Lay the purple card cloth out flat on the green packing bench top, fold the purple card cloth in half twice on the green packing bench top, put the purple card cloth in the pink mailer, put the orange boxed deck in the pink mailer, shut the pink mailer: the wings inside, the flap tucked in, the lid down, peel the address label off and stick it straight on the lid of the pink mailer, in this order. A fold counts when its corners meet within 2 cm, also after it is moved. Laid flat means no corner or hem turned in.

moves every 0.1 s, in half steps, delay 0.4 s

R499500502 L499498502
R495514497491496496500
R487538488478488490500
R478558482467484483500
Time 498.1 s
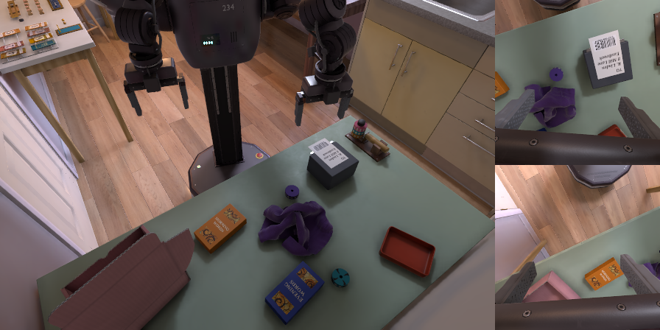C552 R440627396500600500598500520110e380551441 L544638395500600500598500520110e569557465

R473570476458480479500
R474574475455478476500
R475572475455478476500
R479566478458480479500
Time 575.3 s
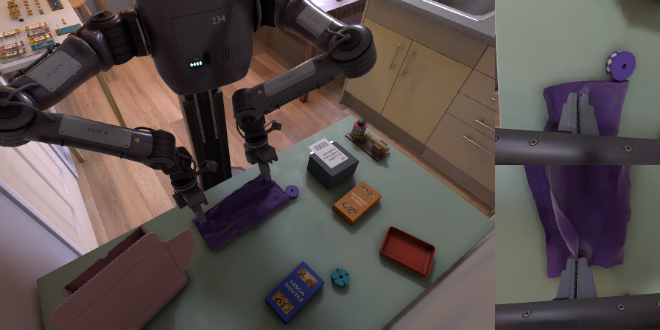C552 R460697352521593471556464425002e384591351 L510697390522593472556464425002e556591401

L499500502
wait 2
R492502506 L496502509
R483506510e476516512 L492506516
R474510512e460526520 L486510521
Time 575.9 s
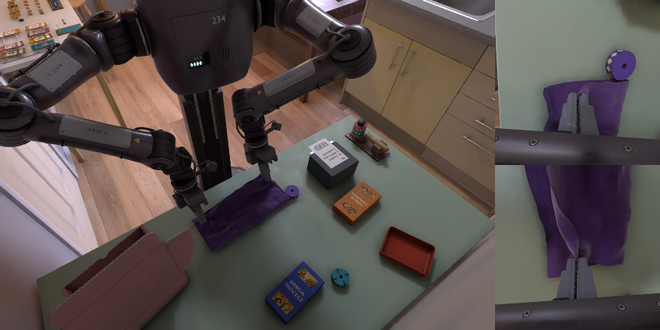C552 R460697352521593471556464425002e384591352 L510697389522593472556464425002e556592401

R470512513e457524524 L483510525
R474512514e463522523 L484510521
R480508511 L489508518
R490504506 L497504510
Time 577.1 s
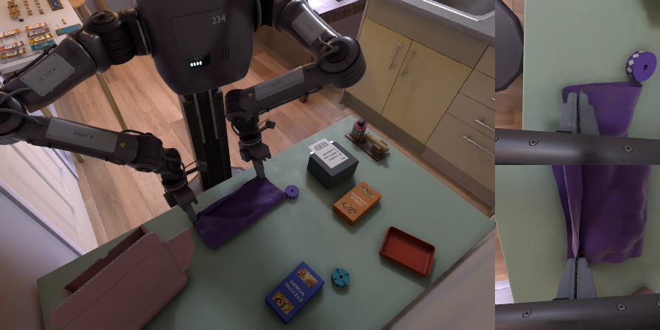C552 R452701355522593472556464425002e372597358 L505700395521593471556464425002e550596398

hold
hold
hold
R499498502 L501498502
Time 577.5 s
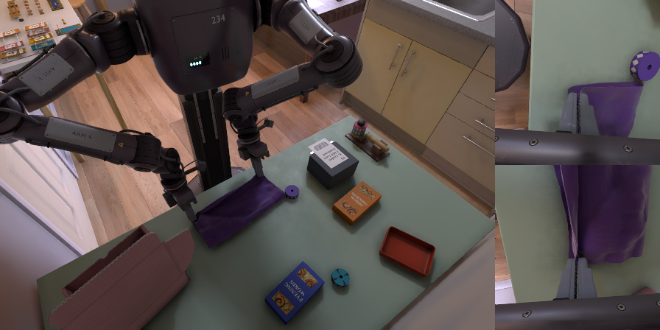C552 R451701356522593472556464425002e372597358 L504700397521593471556464425002e548595397

R491494496 L510494509
R480486489500502500500 L523486516
R474464487502510499500 L536464522502500501500
R482442491507522498514 L545442518503500503540
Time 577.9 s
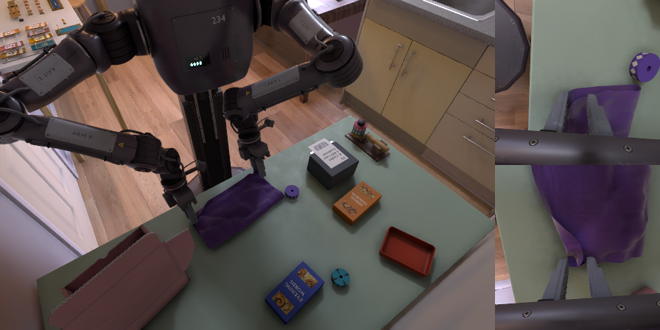C552 R451701355522593472556464425024e372597358 L504700397521593471556464425024e547595397

R514430508513536497500 L554430500507498506540
R547424525517546496500 L561424481508498508540
R573432538519552497500 L575432466510500509540
R587446547519554497500 L585446458511500507540e580450614
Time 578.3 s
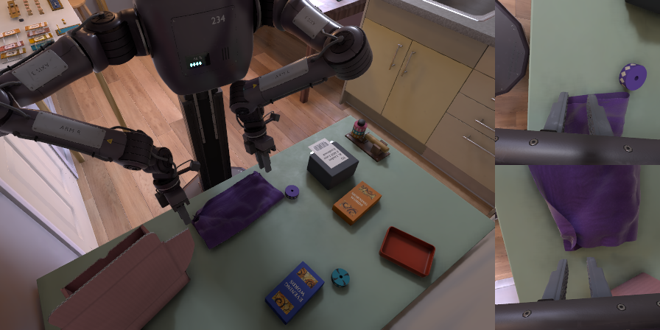C552 R447695353521594472551465421024e366594362 L510694400521594473556465425024e553591399

R597460554517556498500e653466445 L592460456511498507540e563468607
R601470555517558498500e671440464 L597468453510498509540e546486595
R603480556516560500500e670430488 L602478450510500509540
R603488556514560502500e652460504 L604486449511500507531
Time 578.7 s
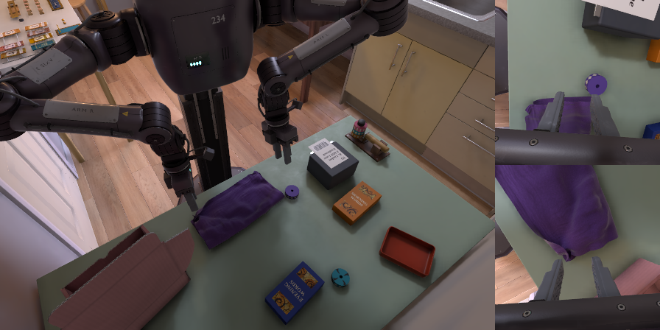C552 R456681357516596478524474406037e378589354 L523680396516596478558473423034e574576419

R603498558514560502500e640482520 L604496451511498507500e513524522
R601508557514558502500e628492531 L600504450511498507500e508528502
R597520554512558503500e618500539 L597518451511500507500
R590534550510558503500e607528542 L591530453511500507500
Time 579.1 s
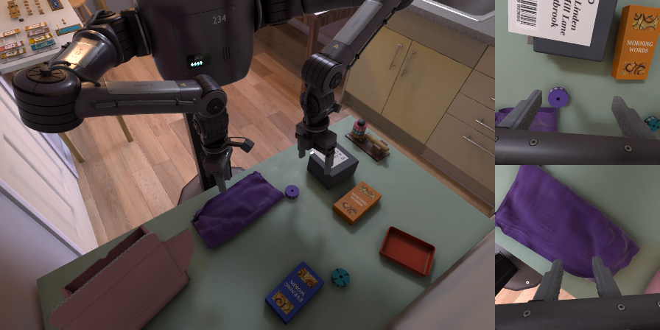C552 R481674370507599486475488404038e413578346 L547673383509599487561484422098e585571440

R567538538507548504500e574540532 L567536466509500504500
R539534525506532502500e546540522 L539532477505500503500
R515522512502518501500 L517520492
L502506499
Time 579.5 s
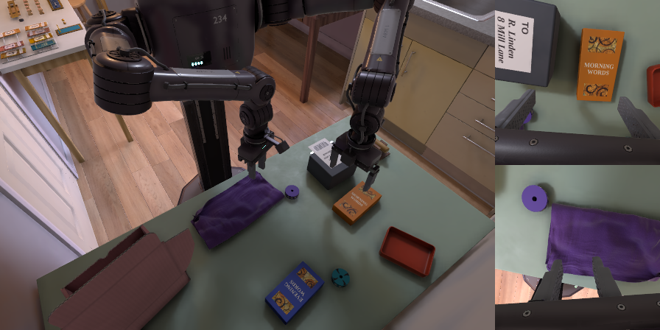C552 R501676381501600493440495420038e443576353 L568675374503600495562494422108e586575441

R497500503
hold
hold
hold
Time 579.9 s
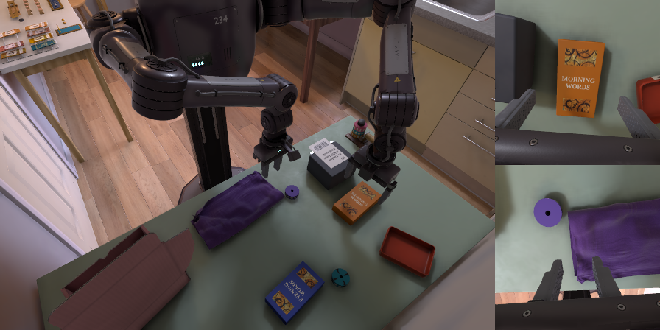C552 R512684387496600497421495439038e455583359 L579682368499600500562501421108e584579435

hold
R496498499 L496496501
hold
hold
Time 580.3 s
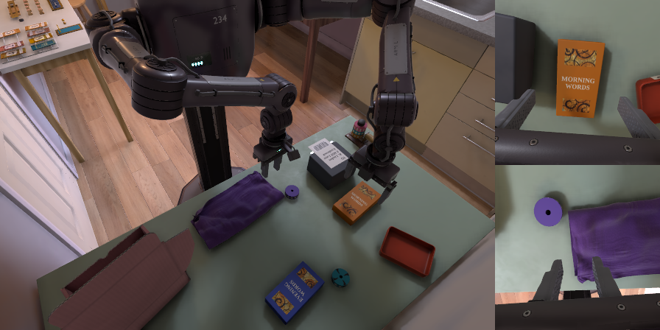C552 R512684387497600497421496439038e455583359 L579682368500600500562500422108e584579435

hold
R494516507502500499500
R489536512503500497500
R485554517503500497500
R485562519501500496500
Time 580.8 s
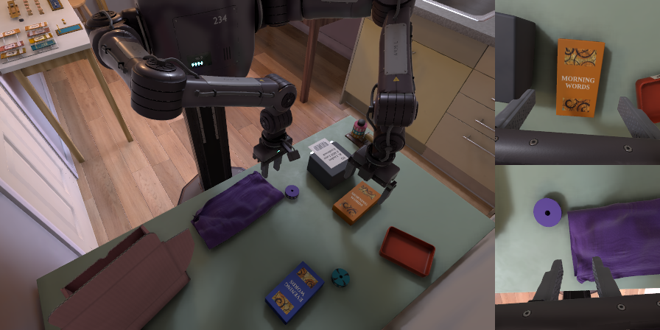C552 R512684387497600497421496439038e455583359 L579682368500600500562500422108e584579435

R488556515501500496500
R494544509
R497530503
R498520501
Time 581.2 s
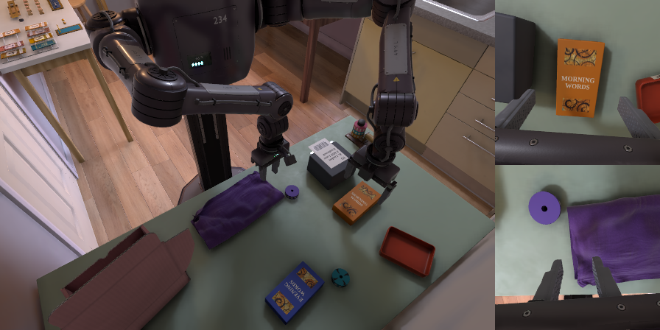C552 R510692389498600499421498439038e454588358 L579682368500600500562500422108e584579435

R502510499
R507502496
R509498496
R510498494
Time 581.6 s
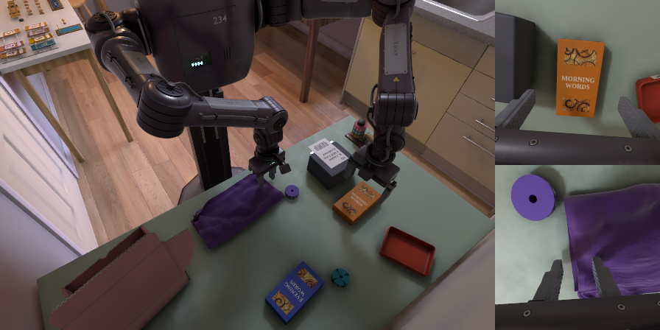C552 R509702391500600500421499439038e455595359 L579682368500600500562500422108e584579435

R510498494
R507496496
R504482499
R500468500
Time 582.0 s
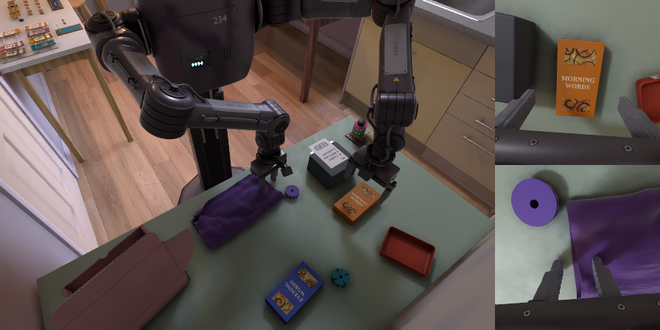C552 R510704390500600500421500439038e456596359 L579682368500600500562500422108e584579435

R498462501
R498466501
R498478501
hold
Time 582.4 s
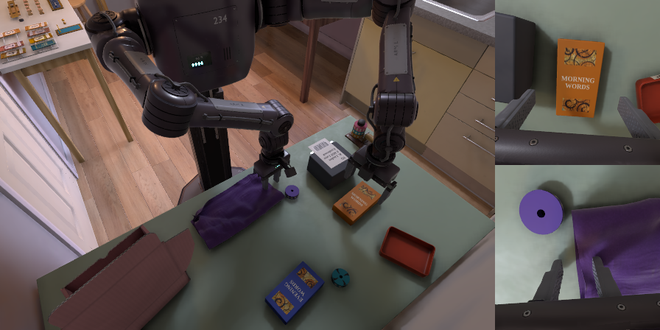C552 R513702389500600500421500439038e456595360 L579682368500600500562500422108e584579435

hold
hold
hold
hold
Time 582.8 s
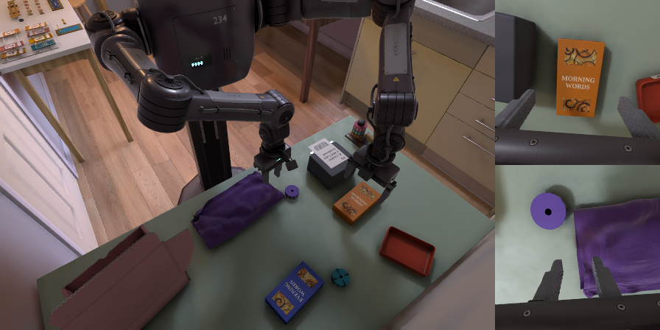C552 R513695389500600500421500439038e455591359 L579682368500600500562500422108e584579435

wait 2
R485510509
R476522512
R479528511
R484530506
R491526504
R498518501e503504503
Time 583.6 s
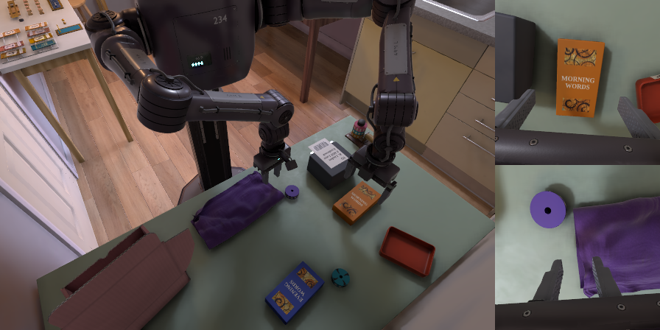C552 R513696389500600500421500439038e455592359 L579682368500600500562500422108e584579435

R502508499
R505502495
R508500494
R510500494
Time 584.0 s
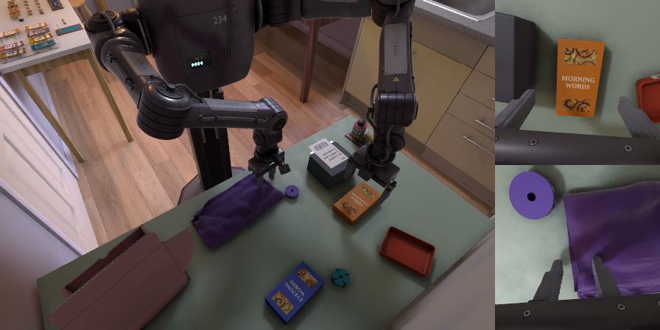C552 R509703391500600500421500439038e454596359 L579682368500600500562500422108e584579435

R510500494
R507500496
hold
hold
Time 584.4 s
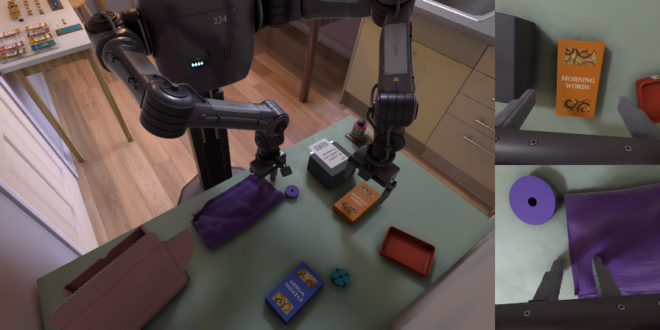C552 R510704390500600500421499439038e456596359 L579682368500600500562500422108e584579435

hold
hold
R498482499
R497466497
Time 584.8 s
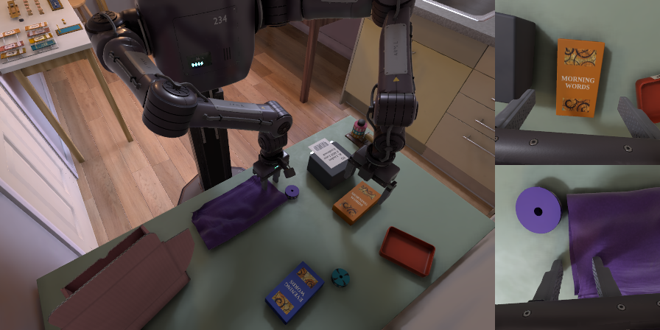C552 R512704389500600500421499439038e457596360 L579682368500600500562500422108e584579435

R496462483
R497466464
R499478442
R501492432
R500502436
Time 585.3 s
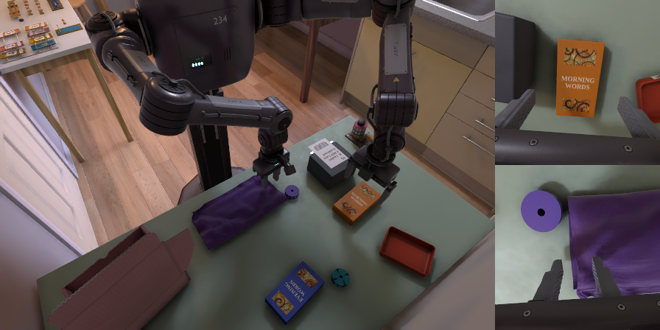C552 R512700389500600500421500439038e456593359 L579682368500600500562500422108e584579435

R499508450
R499520471
R499528489
R498528499 L498498501
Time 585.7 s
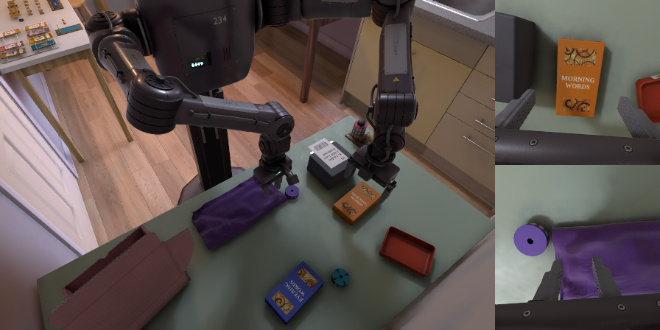C552 R512696375500600500421500439038e452590356 L579682368500600500562500422108e584579435

R498522501
R501510498
R504502493
R506498491
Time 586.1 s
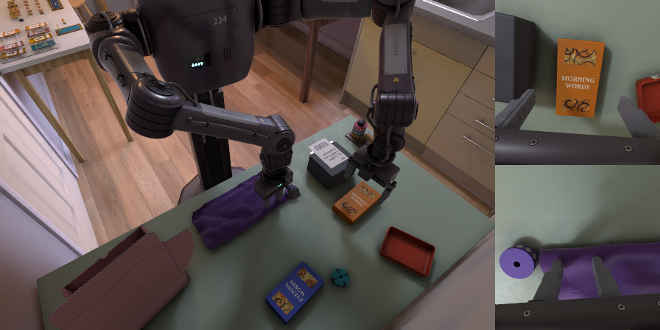C552 R513701369500600500421500439038e451592356 L579682368500600500562500422108e584579435

R508498492
R508498492
R504498493
R501498496
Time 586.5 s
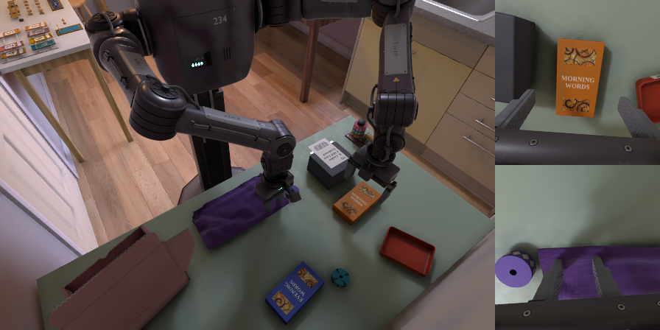C552 R514703368500600500421500439038e452594357 L579682368500600500562500422108e584579435

hold
hold
R498486501 L486484507495508503500
R494470500501502498500 L470472513490518506460
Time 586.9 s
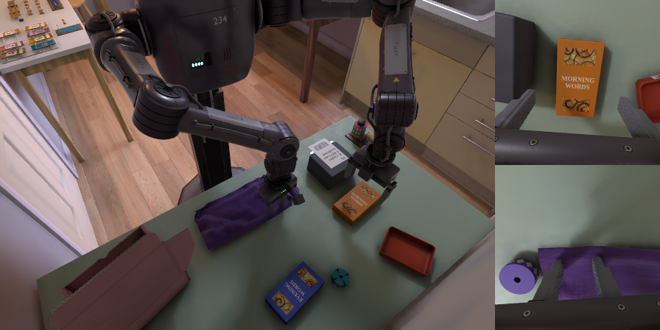C552 R515703366500600500421500439038e453594357 L579682368500600500562500422108e584579435

R479448501497514495500e470468482 L444468525485532509460
R457436499494528492492 L416470536479544511460
R426446497491544485500 L400484544475548510500
R400464495490556481500 L392500548473550509460e518534573
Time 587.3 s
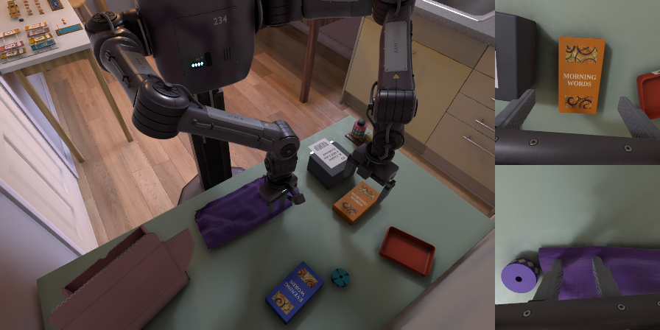C552 R516702366500600500421500439038e453593357 L578681368499600499560499420108e585578436

R390476492491560479500e376490470 L393510547469550508460e513542569
R388484496491560477500e375494482 L395516545469548507460e509536560
R389490496494558476500e365504494 L397520546468546504460e505542553
R389496498496558474500e357514508 L399526548465546501465
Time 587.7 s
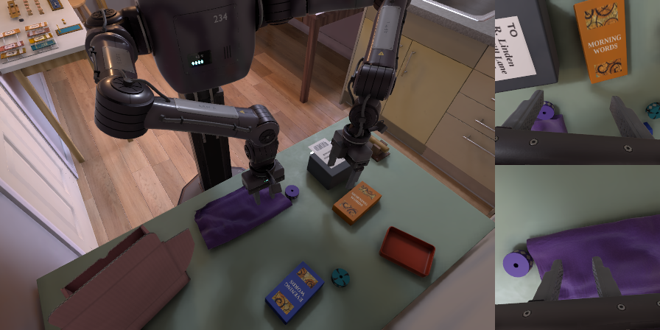C552 R504690366508599493408505462037e439586351 L558676377488598483529487405079e589577451

R391498497499556473500e346516526 L404528545465544499500e499542543
R396502496501552471500e334518550 L406530542466542497500
R402508495503548472500e334516573 L414534538466538497500
R410514495503544474500e344518598 L425536534468534496500
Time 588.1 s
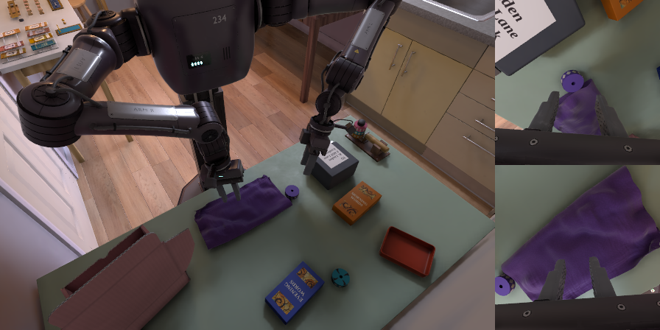C552 R482686364519597483402520500030e410586346 L538679385477592469498467406047e591587465

R426518497502538476500e366526612 L438538531470528496500e494538498
R447522499503530480500e409524596 L457534522476522496500e496538501
R466520497502520486500e448518563 L478528515485514496500e496528499
R485508496500510494500e480508528 L492514506e498514499
